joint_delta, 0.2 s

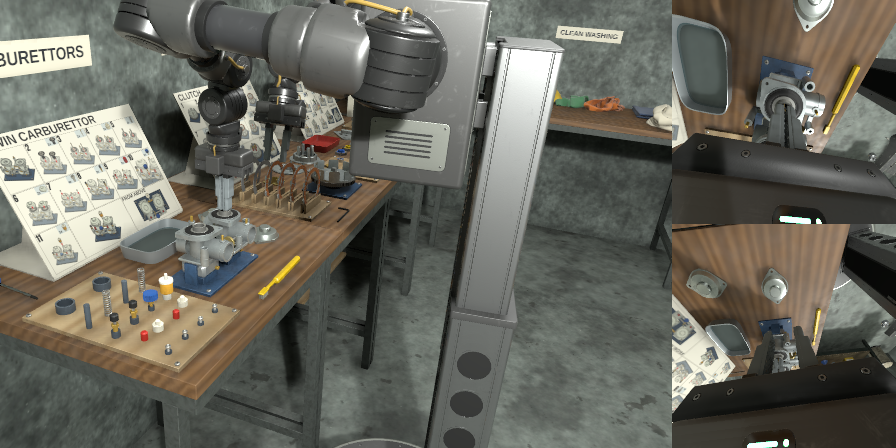R joints 98 49 -107 136 -59 -3 85, 380 -205 1049, 0 34 -94, -100 0 0, 28. L joints 97 -7 -113 98 -65 3 96, 429 -29 988, 0 0 -100, -99 14 0, 3. Torso joints 851. Base. Camera -20 986 1428, 18 -90 -40, -97 -23 6

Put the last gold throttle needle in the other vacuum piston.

L500500500499500500500523 B500500500
